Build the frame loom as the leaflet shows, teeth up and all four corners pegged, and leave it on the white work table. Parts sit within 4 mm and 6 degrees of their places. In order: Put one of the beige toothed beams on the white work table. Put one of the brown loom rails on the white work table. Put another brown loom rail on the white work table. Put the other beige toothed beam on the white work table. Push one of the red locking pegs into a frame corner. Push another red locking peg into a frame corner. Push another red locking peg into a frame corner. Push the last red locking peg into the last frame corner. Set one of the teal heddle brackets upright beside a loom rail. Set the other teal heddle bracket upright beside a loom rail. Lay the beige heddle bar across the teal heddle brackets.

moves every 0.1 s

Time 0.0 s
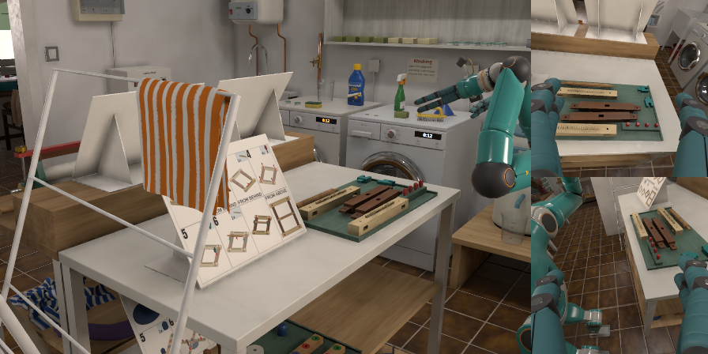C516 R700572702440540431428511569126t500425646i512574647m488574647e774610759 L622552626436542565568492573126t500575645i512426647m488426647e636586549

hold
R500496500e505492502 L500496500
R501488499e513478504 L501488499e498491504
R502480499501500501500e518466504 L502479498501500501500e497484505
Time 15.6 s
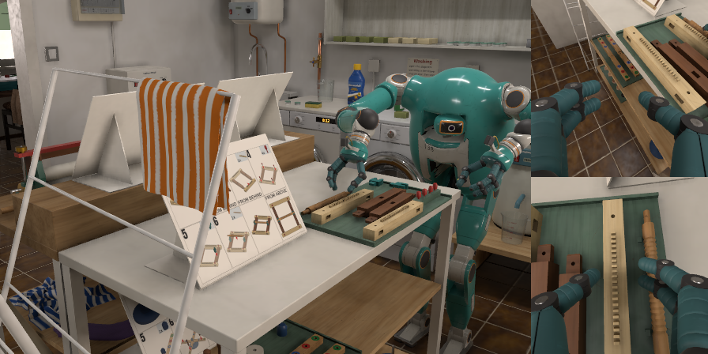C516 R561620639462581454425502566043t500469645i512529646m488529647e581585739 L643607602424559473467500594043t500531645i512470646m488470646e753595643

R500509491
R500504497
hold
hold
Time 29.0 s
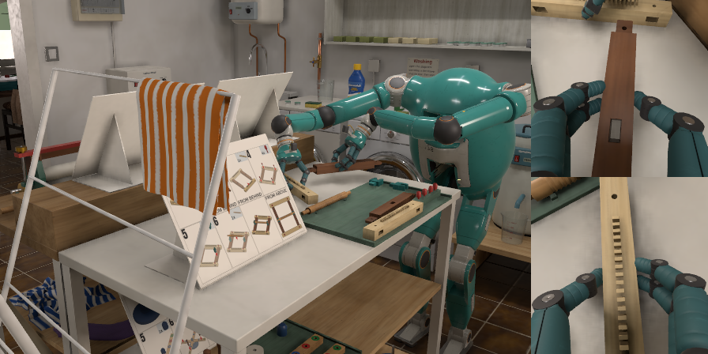C516 R529634688521580443406501466029t500477645i512523646m488524646e562591780 L568626728437573474461499592027t500521645i512477646m488476646e652583685

L466512518t500471486m500526490e485489536
L471510511e489490530
L477507507e493494524
R500500500 L487503503
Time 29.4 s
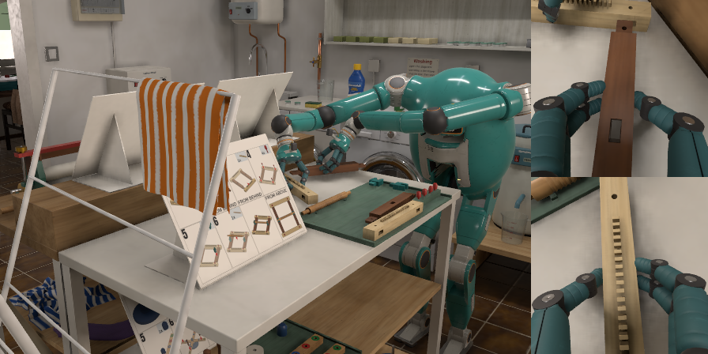C516 R529634688521580444406501466029t500477645i512523646m488524646e562591780 L555631735437573474460499592027t500521645i512477646m488476646e647579700

hold
R500500500
hold
L500501499
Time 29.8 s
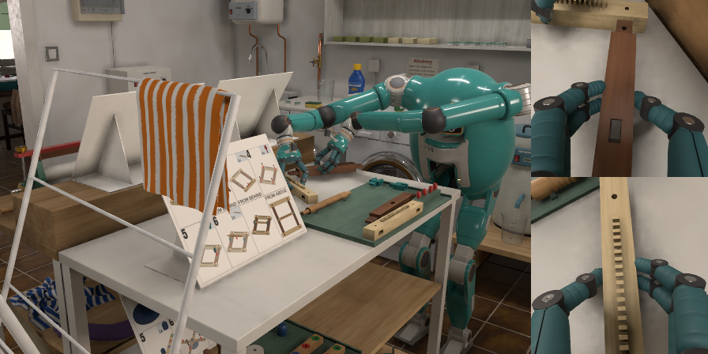C516 R529634688521580443406501466029t500477645i512523646m488524646e562591780 L554631735437573474461499592027t500521645i512477646m488476646e647579701

L497505499e499497503
L494509498501500500500e498495506
L492507498e498496507
L492503497
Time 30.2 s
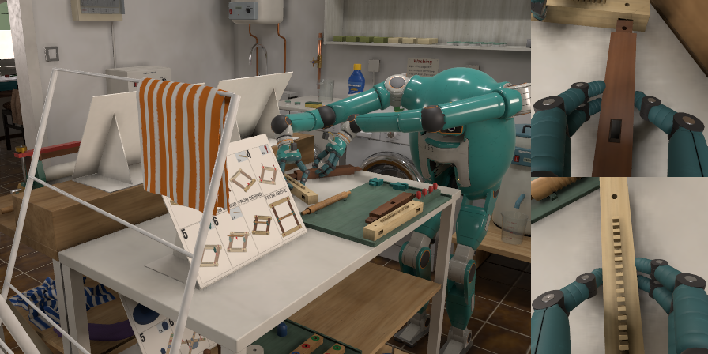C516 R529634688521580443406501466029t500477645i512523646m488524646e562591780 L552634734437573475461498592027t500521645i512477646m488476646e647578703

L493501498
L495500498
L497499498
hold
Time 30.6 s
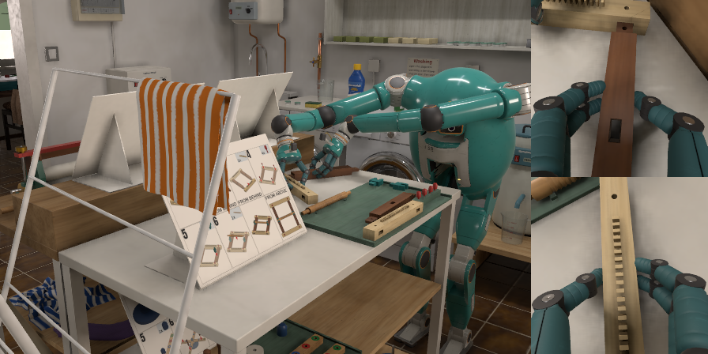C516 R529634688521580443406501466029t500477645i512523646m488524646e562591780 L550635733437573475461498592027t500521645i512477646m488476646e646578705

hold
L500500500
L499500500
L493500497
L487500495
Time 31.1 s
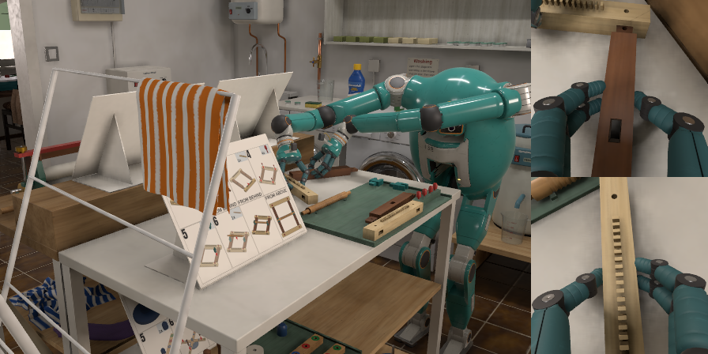C516 R529634688521580443406501466029t500477644i512523646m488524646e562591780 L548635732437573475461498592027t500521645i512477646m488476646e646578706

L485500494499500500500
L487500495
L492500497
hold
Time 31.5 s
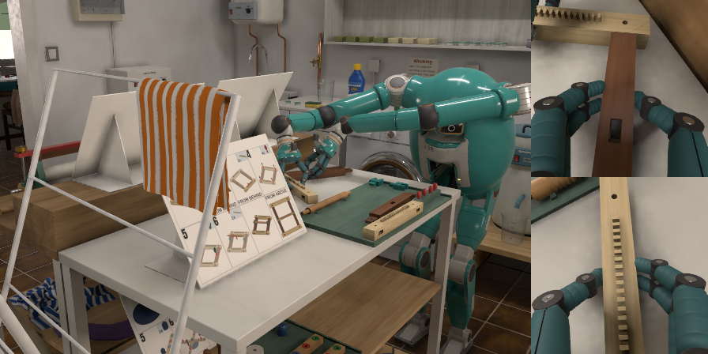C516 R529634688521580443406501466029t500477644i512523646m488524646e562591780 L543635731437573474461499592027t500521645i512477646m488476646e646578713

hold
hold
Lt500485495i500514496m500514496
Lt500501500i500501500m500501500
Lt500501500i500499500m500499500
